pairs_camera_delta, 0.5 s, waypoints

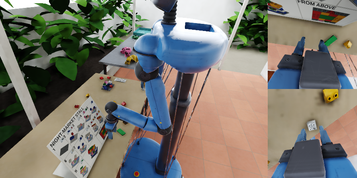R 108 -30 1596, -5 83 55, 76 -32 56, 48. L -141 296 1013, -5 84 55, 28 -51 81, 50. Base. Camera 898, 5 -83 -55

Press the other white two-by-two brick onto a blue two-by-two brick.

R: position x=-2 y=+24 z=+17 rotation rx=+0.0 ry=-2.3 rz=-2.0 | L: position x=+0 y=+0 z=+0 | base forward=+0 left=+0 turn_left=+0.0
